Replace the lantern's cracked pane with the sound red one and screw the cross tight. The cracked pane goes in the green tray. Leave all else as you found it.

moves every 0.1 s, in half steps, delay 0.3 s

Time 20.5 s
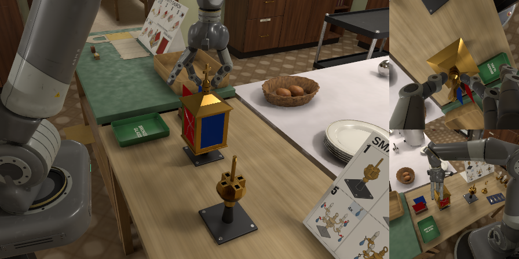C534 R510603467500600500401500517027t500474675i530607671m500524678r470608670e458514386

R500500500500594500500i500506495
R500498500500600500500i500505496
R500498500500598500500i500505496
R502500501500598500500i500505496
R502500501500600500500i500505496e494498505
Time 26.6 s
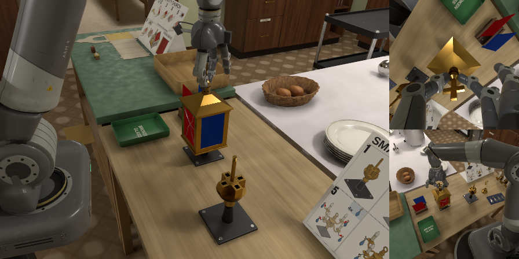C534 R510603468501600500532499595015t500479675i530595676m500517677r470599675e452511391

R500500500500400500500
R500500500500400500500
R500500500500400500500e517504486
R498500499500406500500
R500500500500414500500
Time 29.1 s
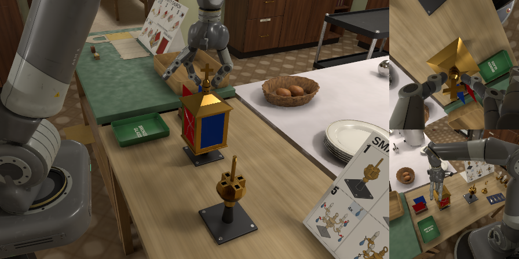C534 R510603468500600500404500527029t500473675i530621660m500525678r470617663e458513386

R500498500500600500500
R500500500500600500500
R502500501500598500500
R500498500500598500500
R501498498500598500500
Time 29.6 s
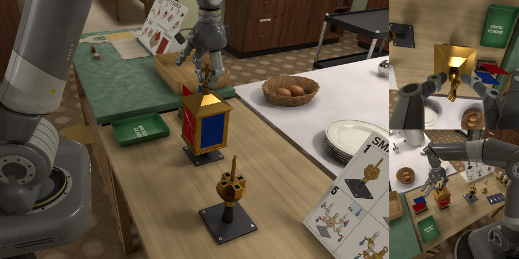C534 R510603468500600500460500592029t500473675i530624657m500525678r470623659e454512389

R500500500500598500500
R500500500500598500500
R500500500500600500500e495500503
R501500498500600500500
R502500499500598500500
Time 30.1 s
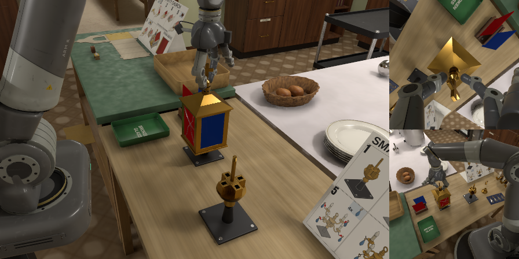C534 R510603468500600500552500585029t500473675i530625657m500525678r470623659e451511392

R500500500500598500500
R498500499500600500500
R499500498501600498500
R501498498501598498500
R500500500500598500500
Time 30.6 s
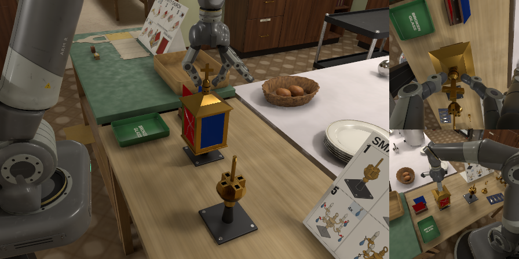C534 R510603468500600500600500506029t500473675i530625657m500525678r470623659e449511394

R500500500500598500500
R500500500500598500500
R498500499500598500500
R498500499500598500500
R500500500500600500500
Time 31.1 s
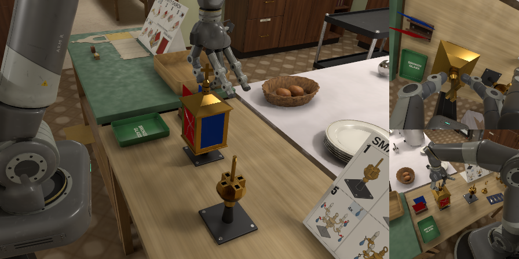C534 R510603467500600500562500421029t500473675i530625657m500525678r470623659e446511395

R500500500500600500500
R500500500500592500500
R498500499500580500500
R498498499500554500500
hold
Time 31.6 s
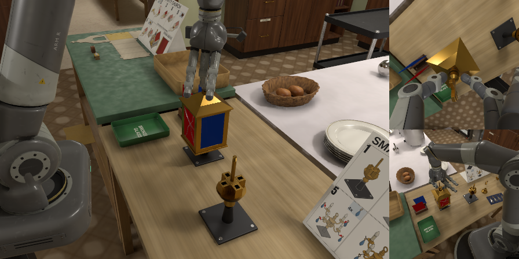C534 R510603467500600500471500404029t500473675i530625657m500525678r470623659e444510397

hold
Rt500501500m500499500
R500500500498500499500t500504500m500495500
hold
Rt500504500m500495500
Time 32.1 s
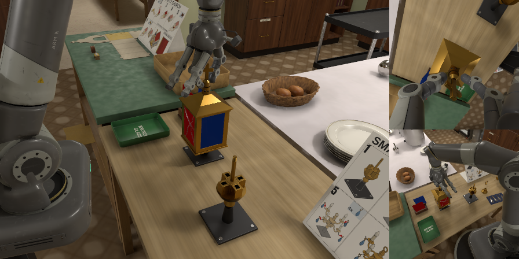C534 R510603467500600500435500424029t500473675i530625657m500525678r470623659e443510398

Rt500499500m500495500
R501500498t500501500m500498499
Rt500513496i500497503m500481492r500499500
Rt500524490i500493506m500466482r500496503
Rt500530486i500493506m500458476r500493506
R500500500500476500500i500492506r500494505
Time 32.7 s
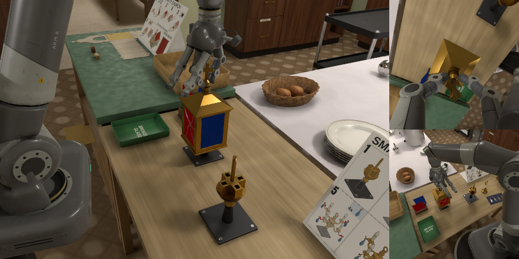C534 R510603467500600499435500424022t500475676i530625657m500520678r470623659e443510398

R502498499500444500500t500529486i500492506m500458476r500495504
R502498499500420500500i500492506r500495503
R502498499502408501500i500492505r500496503
R502498499502402501500i500492505e512500487
R502498499500400500500
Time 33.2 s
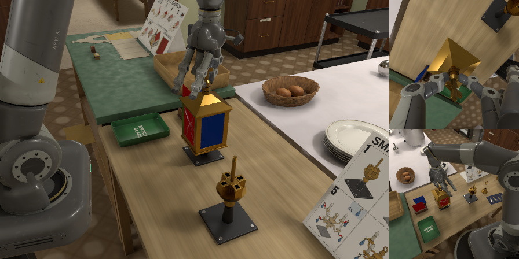C534 R510603467500600499452499412017t500478675i530614665m500518677r470613667e444510398

R502498499500400500500i500493504r500501499
R502498501500400500500
R502498501502402501500
R502500501502402501500i500497501
R502500501500400500500
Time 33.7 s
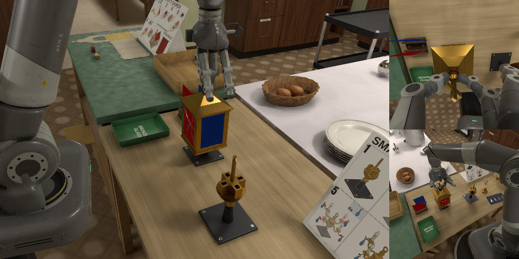C534 R510603467500600499542499409017t500478675i530604672m500518677r470608670e446511396

R502498501500400500500i500497501
R502500501499400502500i500496501
R502500501500400500500
R501500502502402501500
R499500502499402502500
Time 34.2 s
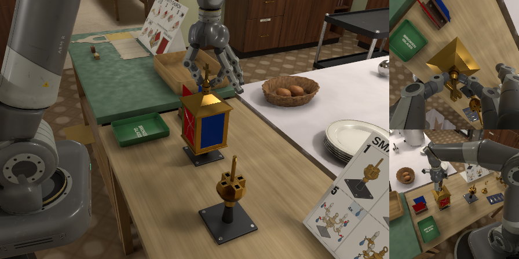C534 R510603467501600500598499482017t500478675i530598675m500518677r470603673e448511394

R499500502499400502500
R500500500500400500500
R500500500500400500500e516504488
R500500500499402502500
R500500500499402502500
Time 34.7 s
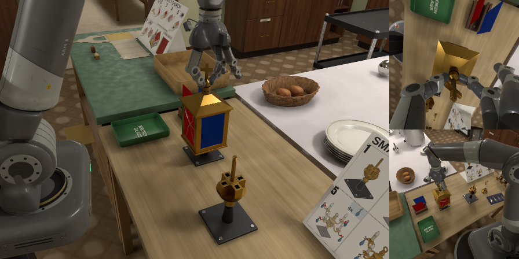C534 R510603468500600500571500571017t500478675i530594676m500518677r470603673e450511392

R498500499500400500500
R498500499500400500500
R498500499498402499500
R500500500498400499500
R501500498500400500500
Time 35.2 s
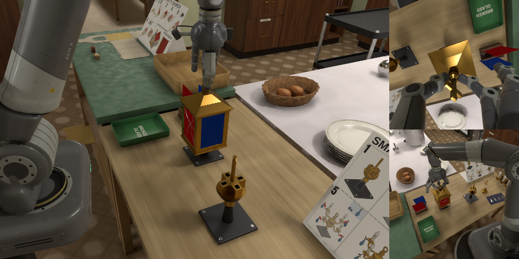C534 R510603468500600500482500598017t500478675i530594676m500518677r470603673e454512389

R501500498500406500500
R501500498498416499500
R501500498498440499500
R501500498500474500500
hold
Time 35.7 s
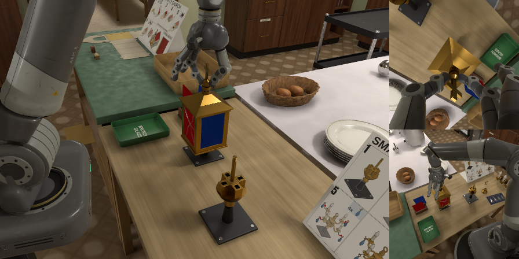C534 R510603468500600500410500543017t500478675i530594676m500518677r470603673e457513387

R501500498500500500500
hold
hold
Rt500515494m500477490r500502499
Rt500499500m500499500r500501500
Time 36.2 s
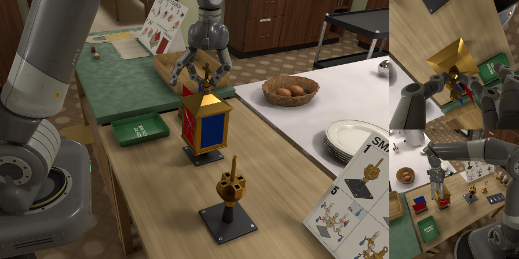C534 R510603468500600500401500516017t500478675i530594676m500518677r470603673e458514386

Rt500498500m500501500
Rt500497500m500502500
Rt500497500m500502500r500499501
Ri500502499m500502500r500501499
Rt500499500i500504498m500503500r500502499
Rt500501500m500502500
R500500500500518500500t500500501i500512494r500509494
R500500500500550500500t500499500i500515492m500501500r500509493
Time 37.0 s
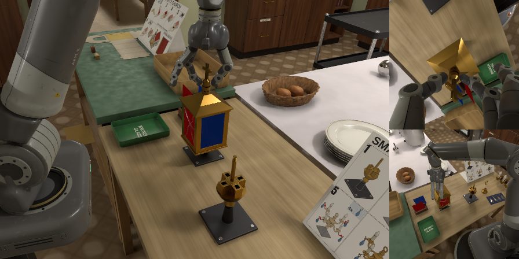C534 R510603467500600500401500517026t500474675i530595675m500522678r470603673e458513386

R499500502500576500500t500499500i500519488m500501500r500514489
R499498502500590500500t500499500i500516489e491498508
R500498500500598500500i500511492m500501500r500510492
R501500498500600500500i500507495
R500500500500600500500r500505496
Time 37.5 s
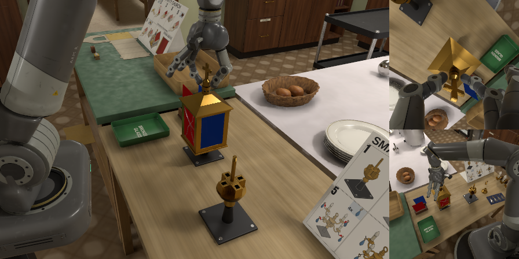C534 R510603468500600500417500556028t500473675i530615665m500525678r470614666e457513387

R500500500500598500500r500505496
R502500501500598500500i500501499r500505496
R502500501500600500500r500504496
R502498501501600498500
R500498500501598498500
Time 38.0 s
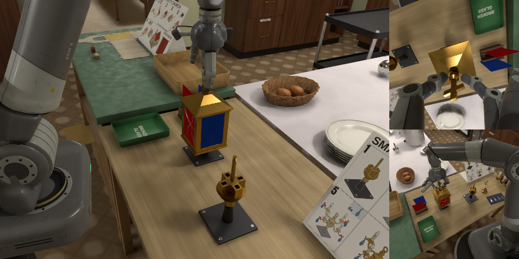C534 R510603468500600500499500600029t500473675i530623659m500525678r470621660e453512390

R499500498500598500500
R501500498500598500500
R501500498500598500500
R501500498500598500500
R500500500500600500500
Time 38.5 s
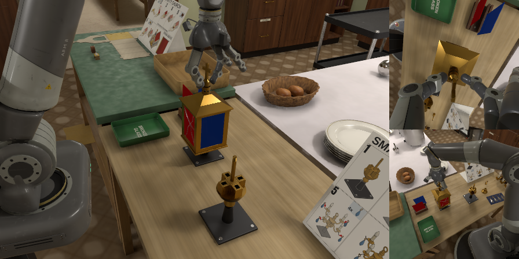C534 R510603467500600500582500558029t500473675i530623659m500525678r470624657e450511392

R500500500500600500500
R500500500500598500500
R499500498501598498500e496498501
R498500499501598498500
R501500498500600500500
